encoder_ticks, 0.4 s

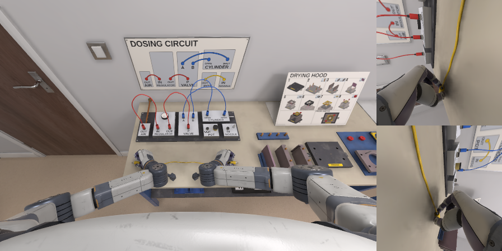R joints 34 26 -93 91 -11 -103 66, 416 -216 12, -1 -75 -66, 100 -1 0, 1, tips 15 36 124, 15 61 125, 7 44 69, -10 40 61, -21 40 55. L joints 17 30 -71 93 -28 -95 52, 417 251 13, 1 75 -66, -100 1 0, 2, tips 15 -35 124, 15 -59 126, 7 -44 68, -10 -40 61, -21 -40 55. Torso joints 894. Base. Head 0 55. Camera 122 0 755, 57 0 -82, 0 -100 0
2430,2346,986,3079,1919,872,2798,1,15,36,124,15,61,125,7,44,69,-10,40,61,-21,40,55,2242,2386,1244,3110,1733,969,2638,2,15,-35,124,15,-59,126,7,-44,68,-10,-40,61,-21,-40,55,894,0,0,2048,2048,2673

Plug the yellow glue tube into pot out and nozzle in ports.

2432,2349,988,3087,1920,868,2794,0,16,46,121,17,50,122,7,44,65,-10,40,58,-21,39,52,2242,2390,1245,3119,1736,964,2633,0,16,-46,120,17,-45,122,7,-44,64,-10,-41,57,-21,-41,52,894,0,0,2048,2048,2673
